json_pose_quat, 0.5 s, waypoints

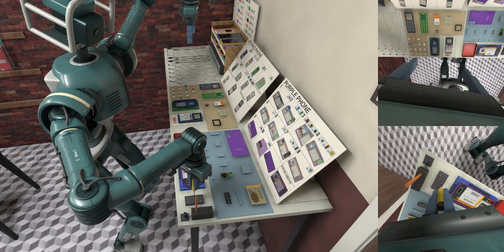R 439 -265 87, 0 0 -100, -81 58 0, 13. L 381 263 401, 0 0 -100, 0 -100 0, 110. Base. Camera 488 -760 776, -9 75 -65, 99 11 -2
{"right": {"position": [0.439, -0.265, 0.087], "rotation": [0.000, 0.456, -0.890, 0.002], "gripper": 0.013}, "left": {"position": [0.381, 0.263, 0.401], "rotation": [0.000, 1.000, 0.000, 0.000], "gripper": 0.110}, "base": [0.000, 0.000, 0.000]}

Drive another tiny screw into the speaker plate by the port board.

{"right": {"position": [0.439, -0.265, 0.085], "rotation": [0.000, 0.452, -0.892, 0.002], "gripper": 0.000}, "left": {"position": [0.381, 0.263, 0.400]}, "base": [0.001, 0.000, 0.000]}
